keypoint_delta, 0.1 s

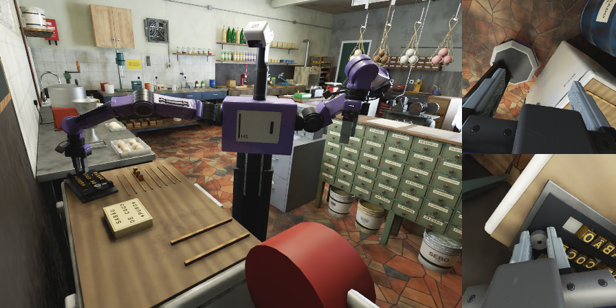R -680 497 1038, 0 100 0, 100 0 -4, 24. L 400 224 791, 0 100 -1, -57 -1 -82, 94. Base. Camera 562, 1 36 93, 100 -3 0

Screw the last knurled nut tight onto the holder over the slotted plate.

R499501499529500508475499490 L500500500 B500500500
